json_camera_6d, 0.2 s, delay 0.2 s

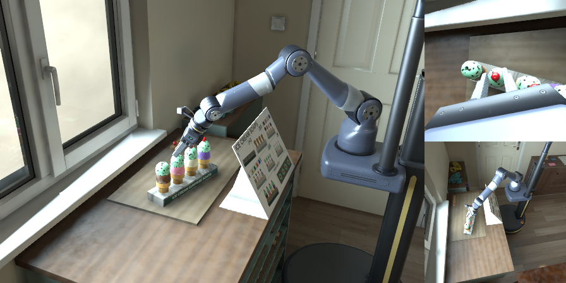R -132 37 1551, -58 69 42, 13 -43 89, 32. Base. Camera 900, 2 -90 -44
{"arm": {"position": [-0.132, 0.037, 1.551], "rotation": [-0.800, -0.579, -0.159, 0.135, -0.431, 0.892], "gripper": 0.032}, "base": [0.000, 0.000, 0.000]}

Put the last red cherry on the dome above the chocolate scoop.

{"arm": {"position": [-0.132, 0.002, 1.544], "rotation": [-0.799, -0.579, -0.159, 0.135, -0.431, 0.892], "gripper": 0.032}, "base": [0.000, 0.000, 0.000]}
